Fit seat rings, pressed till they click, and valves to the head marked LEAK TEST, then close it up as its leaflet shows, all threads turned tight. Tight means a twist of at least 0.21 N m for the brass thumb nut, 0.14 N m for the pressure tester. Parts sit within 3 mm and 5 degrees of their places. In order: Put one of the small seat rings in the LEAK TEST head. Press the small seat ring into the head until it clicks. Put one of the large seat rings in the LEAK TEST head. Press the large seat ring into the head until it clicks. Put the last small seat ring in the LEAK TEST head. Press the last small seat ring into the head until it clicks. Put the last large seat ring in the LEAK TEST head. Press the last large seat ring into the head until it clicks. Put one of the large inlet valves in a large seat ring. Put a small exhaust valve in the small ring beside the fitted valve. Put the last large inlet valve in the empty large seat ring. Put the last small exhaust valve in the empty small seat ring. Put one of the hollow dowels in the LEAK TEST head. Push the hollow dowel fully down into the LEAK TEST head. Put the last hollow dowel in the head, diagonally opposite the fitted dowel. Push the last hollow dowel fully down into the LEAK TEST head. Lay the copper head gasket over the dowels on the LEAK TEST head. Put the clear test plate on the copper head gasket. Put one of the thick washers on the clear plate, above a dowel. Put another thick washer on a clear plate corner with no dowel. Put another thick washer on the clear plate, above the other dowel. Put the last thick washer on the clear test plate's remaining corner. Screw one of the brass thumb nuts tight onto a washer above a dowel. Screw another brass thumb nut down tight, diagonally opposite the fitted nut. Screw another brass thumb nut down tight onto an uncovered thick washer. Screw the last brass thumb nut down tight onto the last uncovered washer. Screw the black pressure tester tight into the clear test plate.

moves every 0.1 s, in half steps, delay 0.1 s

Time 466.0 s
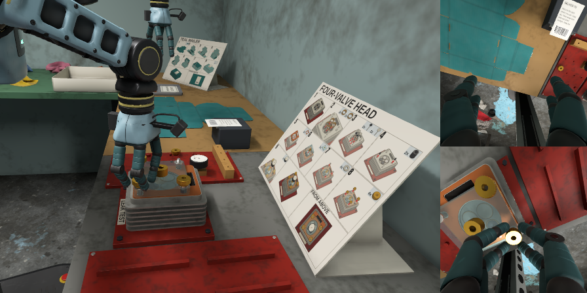C522 R466573381500600500499500400012t519486631i519514631m481514631r481485631e419486329 L451530527500600500548500412112t519566631i519434631m481434631r481566631e379487550

R499498501501348499500
R499498501500348500500e501504499
R497498500500348500500
R497498500500348500500
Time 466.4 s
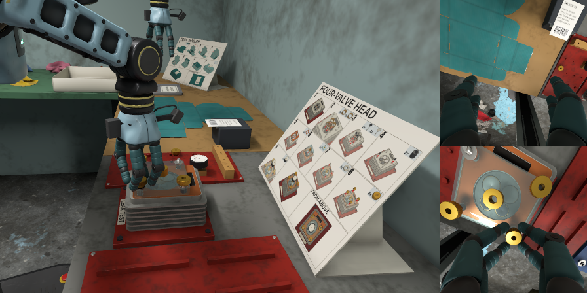C522 R466573381500600500578500437012t519486631i519514631m481514631r481485631e419486329 L451530527500600500548500412112t519566631i519434631m481434631r481566631e379487550

R497500500500348500500
R497500500500350500500
R496498501500350500500
R496498501500358500500e500506497
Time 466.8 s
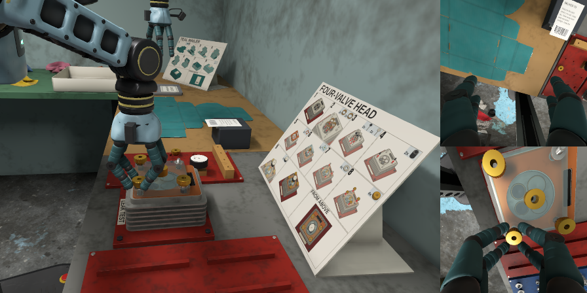C522 R466573381500600500598500521012t519486631i519514631m481514631r481485631e420485329 L451530527500600500548500412112t519566631i519434631m481434631r481566631e379487550

R499498501500398500500
R499498501500446500500
R499498501500482500500
hold
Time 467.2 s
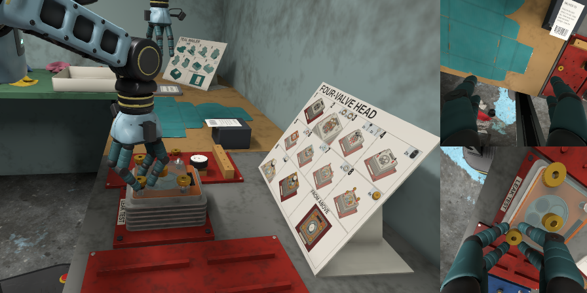C522 R466573381500600500572500569012t519486631i519514631m481514631r481485631e419486329 L451530527500600500548500412112t519566631i519434631m481434631r481566631e379487550

hold
R497500500500514500500t500504500i500495500m500496500r500504500
R497500500500534500500
R497500500500574500500i500495500m500496500
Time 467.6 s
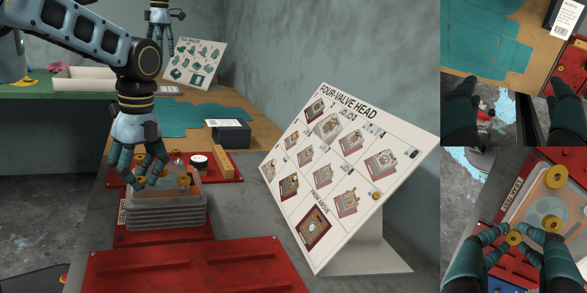C522 R466573381500600500574500567009t519488631i519513631m481513631r481487631e420486329 L451530527500600500548500412112t519566631i519434631m481434631r481566631e379487550

R497498500500612500500t500504500i500495500m500495500r500504500
R497498500500638500500t500504500i500495500m500495500r500504500
R497498500499648499500i500495500m500495500
R497498500499650499500t500504501m500501500r500504501
